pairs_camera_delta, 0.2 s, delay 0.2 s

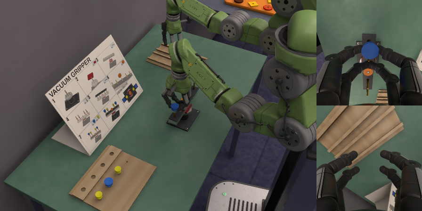R 65 -281 1689, -1 70 71, 38 66 -65, 43, tips 18 -30 146, 18 29 146, -18 30 146, -18 -29 146. L 74 -5 1391, -2 70 72, -89 -34 31, 21, tips 18 20 145, 18 -17 146, -18 -5 145, -18 4 145. Base. Camera 1130, 0 -70 -71

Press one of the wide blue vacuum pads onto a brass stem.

R: position x=-1 y=+0 z=+0 rotation rx=+0.0 ry=+0.0 rz=+0.0 grip=-1 thumb thumb_x=+0 thumb_y=+0 thumb_z=+0 index index_x=+0 index_y=+0 index_z=+0 middle middle_x=+0 middle_y=+0 middle_z=+0 ring ring_x=+0 ring_y=+1 ring_z=+0 | L: position x=+0 y=+9 z=+8 rotation rx=+0.0 ry=+0.3 rz=-0.2 grip=-15 thumb thumb_x=+0 thumb_y=-28 thumb_z=-14 index index_x=+0 index_y=+40 index_z=-24 middle middle_x=+0 middle_y=+35 middle_z=-27 ring ring_x=+0 ring_y=-36 ring_z=-27 | base forward=+0 left=+0 turn_left=+0.0
